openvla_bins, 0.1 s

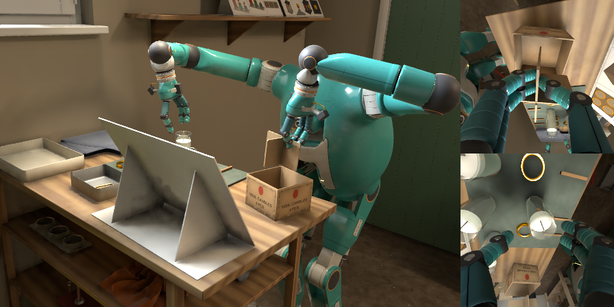R -174 -99 1424, 18 91 37, 42 -41 81, 68, tips 0 -43 146, 12 42 147, -12 41 147. L 169 -29 1176, -15 86 50, -79 20 -58, 0, tips 0 8 145, 12 -6 146, -12 -6 146. Base. Camera 546, 4 -95 -32

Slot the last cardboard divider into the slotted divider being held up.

116 131 140 123 106 132 136 128 128 128 128 128 128 128 128 128 127 131 128 126 131 125 0 128 128 128 128 128 128 128 128 128 128 128 128
